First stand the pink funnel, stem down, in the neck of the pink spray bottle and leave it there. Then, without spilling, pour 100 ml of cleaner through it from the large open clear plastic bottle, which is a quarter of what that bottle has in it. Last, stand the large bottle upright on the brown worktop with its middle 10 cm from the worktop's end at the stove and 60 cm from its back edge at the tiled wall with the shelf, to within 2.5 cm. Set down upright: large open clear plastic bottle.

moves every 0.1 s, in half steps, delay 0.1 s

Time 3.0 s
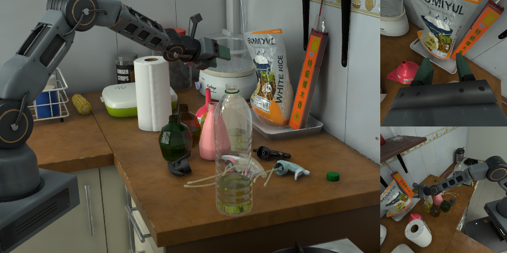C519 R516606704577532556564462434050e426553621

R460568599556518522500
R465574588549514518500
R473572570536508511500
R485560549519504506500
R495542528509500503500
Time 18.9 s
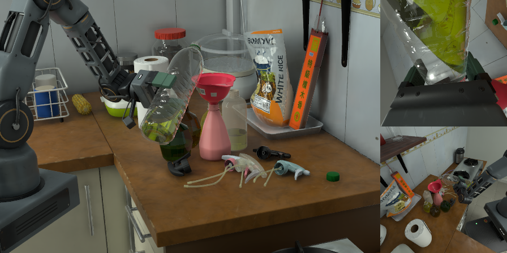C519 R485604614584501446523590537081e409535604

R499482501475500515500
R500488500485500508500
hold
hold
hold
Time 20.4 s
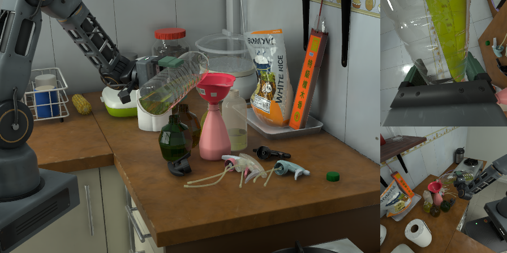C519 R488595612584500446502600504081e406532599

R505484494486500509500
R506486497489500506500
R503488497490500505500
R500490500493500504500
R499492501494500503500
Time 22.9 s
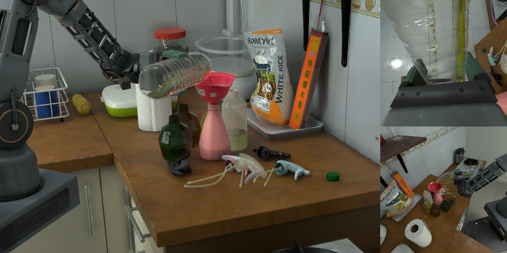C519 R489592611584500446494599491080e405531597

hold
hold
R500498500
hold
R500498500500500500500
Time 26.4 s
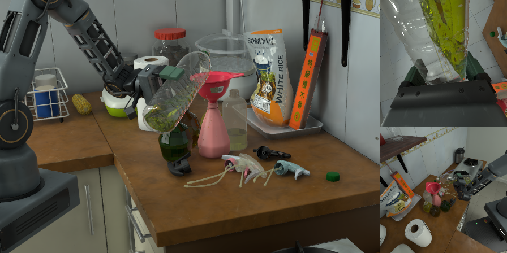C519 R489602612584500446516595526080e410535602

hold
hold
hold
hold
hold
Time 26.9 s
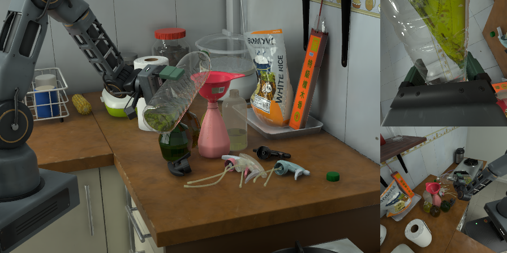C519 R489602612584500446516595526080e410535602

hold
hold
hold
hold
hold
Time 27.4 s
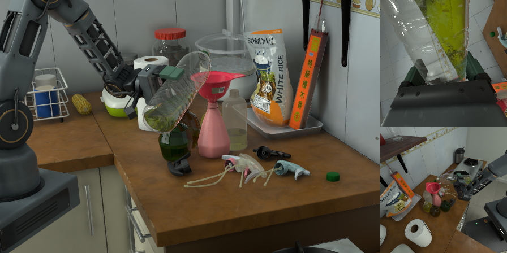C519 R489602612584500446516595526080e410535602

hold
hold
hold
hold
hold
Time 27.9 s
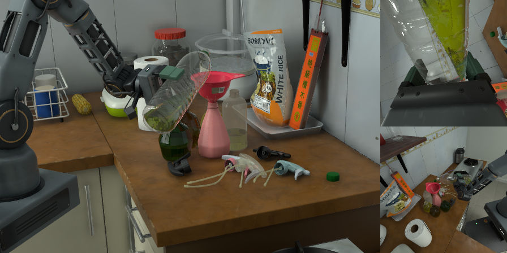C519 R489602612584500446516595526080e410535602

hold
hold
hold
hold
hold
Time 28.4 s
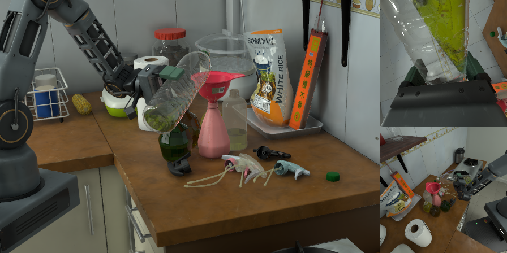C519 R489602612584500446516595526080e410535602

hold
hold
hold
hold
hold
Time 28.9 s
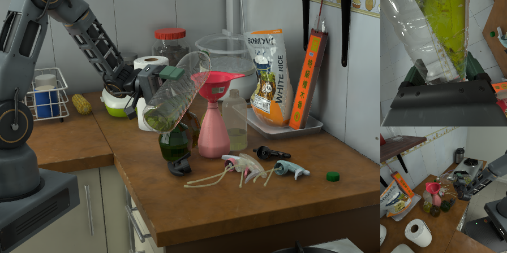C519 R489602612584500446516595526080e410535602

hold
hold
hold
hold
hold
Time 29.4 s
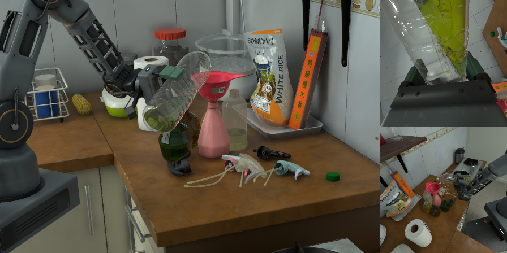C519 R489602612584500446516595526080e410535602

hold
hold
hold
hold
hold
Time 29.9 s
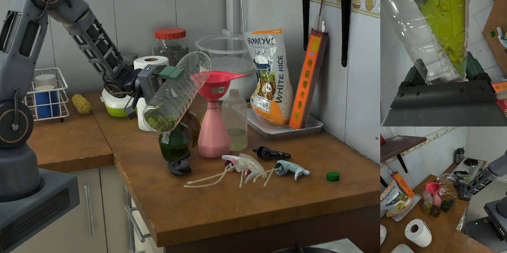C519 R489602612584500446516595526080e410535602

hold
hold
hold
hold
hold
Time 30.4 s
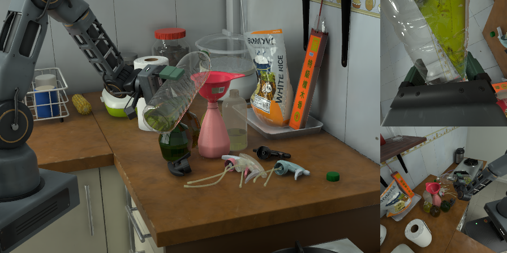C519 R489602612584500446516595526080e410535602

hold
hold
hold
hold
hold
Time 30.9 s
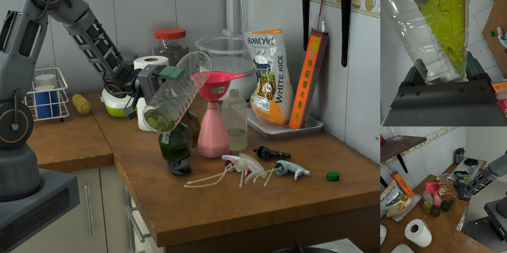C519 R489602612584500446516595526080e410535602

hold
hold
hold
hold
hold
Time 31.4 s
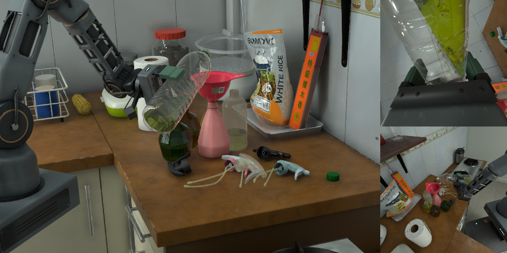C519 R489602612584500446516595526080e410535602

hold
hold
R496508493510502493500
R491518486524504486500
R489524479532504483500
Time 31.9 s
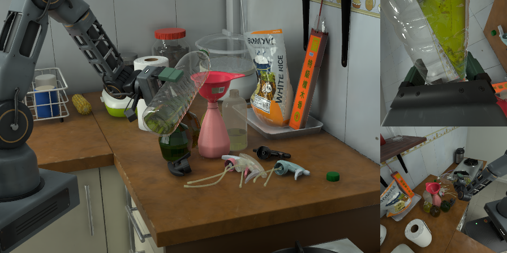C519 R488604610583501445522592534080e411535603

R488526475537506477500
R488526469539508476506
R486526465540508477500
R484526458542510476500
R485524451540510474500
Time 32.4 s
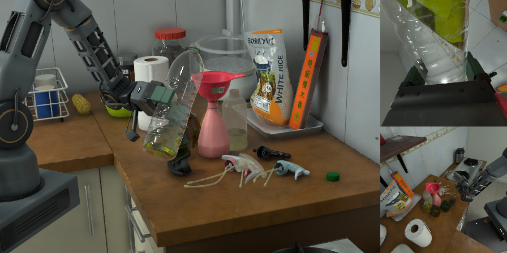C519 R485611601580504441543565563080e413536603

R487524447539512476500
R485522443539512476500
R485524440540512474500
R486528438539512473500
R487540441536512473500
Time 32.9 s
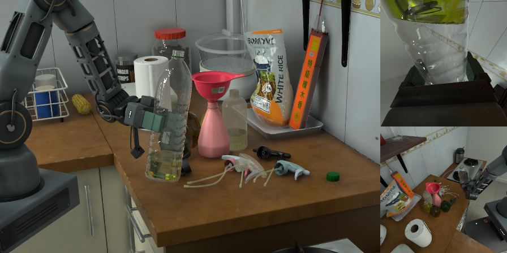C519 R481618586576508435561525575080e416536599

R487550447533512476500
R490552461523510484500
R494550478514506491500
R497540492
R499530499
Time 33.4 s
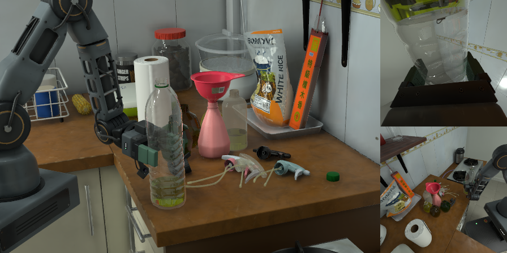C519 R479631577573510433568502574080e427543602

hold
R499506501
hold
R500504500501500501500
R500506500503500500514
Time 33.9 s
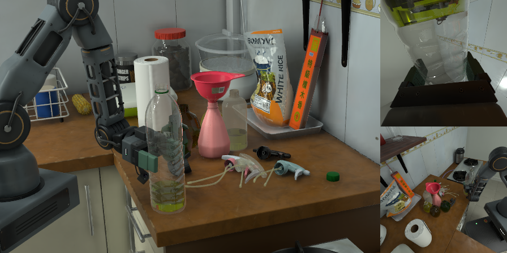C519 R479632577573510432568502574080e429545603

hold
R500504500503500500500
hold
hold
hold
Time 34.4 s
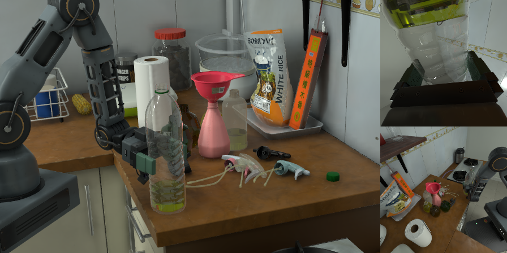C519 R479633577573511433568500574094e429545603

R497500503
R488500513
R474500525
R462496538501500501500
R452490546503500500500
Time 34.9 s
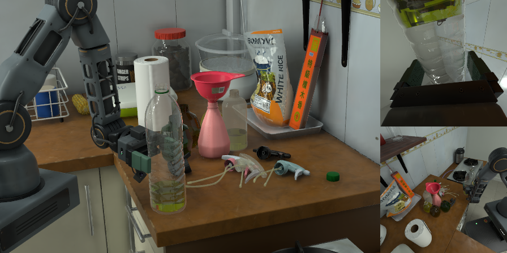C519 R474633582573511433568500574094e425544607

R451480547503500500500
R455472543
R463470534
R473474524
R486484515
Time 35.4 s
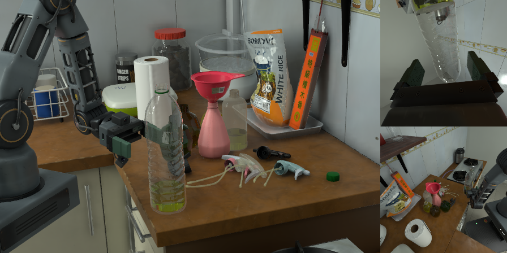C519 R463626592573512433568499574094e413539609

R496494504501500499500
hold
hold
hold
hold
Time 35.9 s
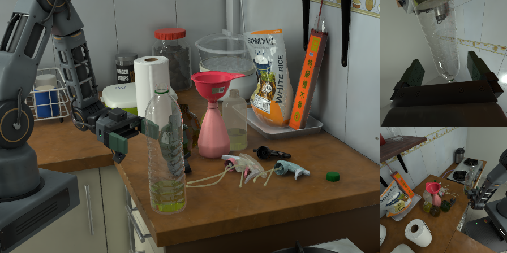C519 R463626593573512433568498574094e412538609

hold
hold
hold
hold
hold
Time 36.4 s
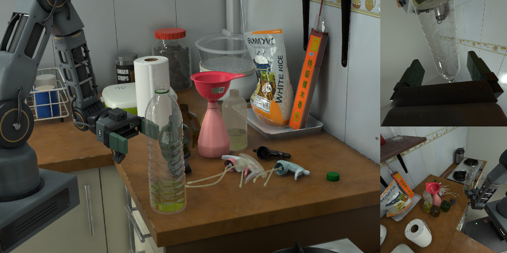C519 R463626592573512433568498574094e412538609

hold
hold
hold
hold
hold
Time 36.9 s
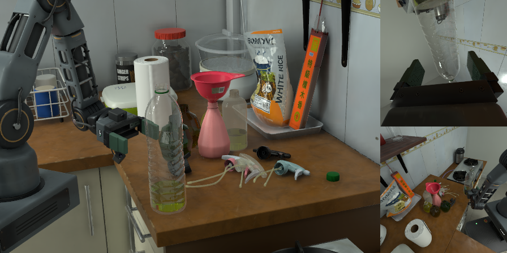C519 R463626592573512433568498574094e412538609

done
